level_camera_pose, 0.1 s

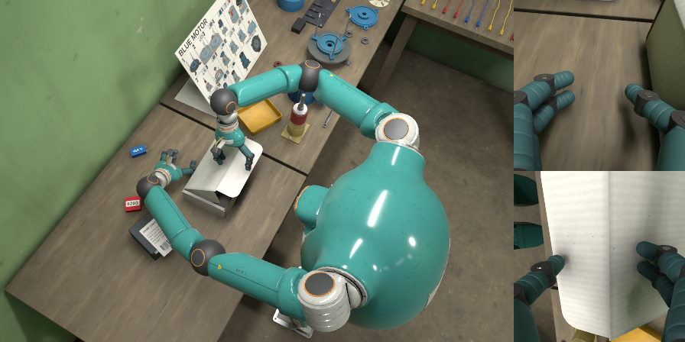R -15 1114 606, 13 96 -26, -88 23 40, 76, tips 0 -46 146, 12 46 146, -12 48 147. L -195 1250 689, 30 59 75, 92 3 -39, 53, tips 0 36 145, 12 -34 147, -12 -34 146. Base. Camera 2086, 4 89 46, 100 -5 0
R496779402513596474412523540076t500500500i500500500m500500500 L451813422530559575592503461053t500500500i500500500m500500500 B500500500

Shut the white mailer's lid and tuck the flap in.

R496779401513596474412523540065t500507500i500494500m500494500
